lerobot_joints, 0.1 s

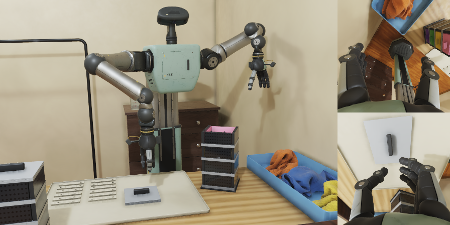R joints 93 53 -123 102 -60 -4 -28, 482 -328 140, 1 0 -100, -97 26 0, 26, tips 0 -23 145, 23 21 147, 0 21 147, -23 21 147. L joints 161 63 -143 129 -84 29 -106, 384 355 445, 0 0 -100, 34 -94 0, 126, tips 0 76 145, 23 -74 147, 0 -74 147, -23 -74 147. Torso joints 841. Base. Camera 1738 -784 607, -90 40 -17, 41 91 -3
{"right_j1.pos": 93.4, "right_j2.pos": 53.1, "right_j3.pos": -122.6, "right_j4.pos": 102.1, "right_j5.pos": -59.8, "right_j6.pos": -4.2, "right_j7.pos": -27.9, "right_grip.pos": 21, "right_thumb_x.pos": 0.0, "right_thumb_y.pos": -22.6, "right_thumb_z.pos": 145.0, "right_index_x.pos": 23.0, "right_index_y.pos": 20.9, "right_index_z.pos": 146.7, "right_middle_x.pos": 0.0, "right_middle_y.pos": 21.1, "right_middle_z.pos": 146.6, "right_ring_x.pos": -23.0, "right_ring_y.pos": 20.9, "right_ring_z.pos": 146.6, "left_j1.pos": 161.0, "left_j2.pos": 62.7, "left_j3.pos": -142.7, "left_j4.pos": 129.5, "left_j5.pos": -84.3, "left_j6.pos": 29.4, "left_j7.pos": -105.9, "left_grip.pos": 100, "left_thumb_x.pos": 0.0, "left_thumb_y.pos": 75.7, "left_thumb_z.pos": 144.9, "left_index_x.pos": 23.0, "left_index_y.pos": -74.0, "left_index_z.pos": 146.6, "left_middle_x.pos": 0.0, "left_middle_y.pos": -74.0, "left_middle_z.pos": 146.6, "left_ring_x.pos": -23.0, "left_ring_y.pos": -74.0, "left_ring_z.pos": 146.6, "t1.pos": 841.0, "forward.pos": 0.0, "left.pos": 0.0, "turn_left.pos": 0.0}

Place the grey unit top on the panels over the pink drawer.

{"right_j1.pos": 89.5, "right_j2.pos": 53.9, "right_j3.pos": -123.7, "right_j4.pos": 96.6, "right_j5.pos": -55.9, "right_j6.pos": -4.5, "right_j7.pos": -33.7, "right_grip.pos": 21, "right_thumb_x.pos": 0.0, "right_thumb_y.pos": -22.6, "right_thumb_z.pos": 145.2, "right_index_x.pos": 23.0, "right_index_y.pos": 21.2, "right_index_z.pos": 146.8, "right_middle_x.pos": 0.0, "right_middle_y.pos": 21.4, "right_middle_z.pos": 146.7, "right_ring_x.pos": -23.0, "right_ring_y.pos": 21.3, "right_ring_z.pos": 146.9, "left_j1.pos": 161.4, "left_j2.pos": 62.4, "left_j3.pos": -142.5, "left_j4.pos": 129.2, "left_j5.pos": -84.7, "left_j6.pos": 30.0, "left_j7.pos": -106.2, "left_grip.pos": 100, "left_thumb_x.pos": 0.0, "left_thumb_y.pos": 75.7, "left_thumb_z.pos": 144.9, "left_index_x.pos": 23.0, "left_index_y.pos": -74.0, "left_index_z.pos": 146.6, "left_middle_x.pos": 0.0, "left_middle_y.pos": -74.0, "left_middle_z.pos": 146.6, "left_ring_x.pos": -23.0, "left_ring_y.pos": -74.0, "left_ring_z.pos": 146.6, "t1.pos": 836.2, "forward.pos": 0.0, "left.pos": -0.1, "turn_left.pos": 0.0}
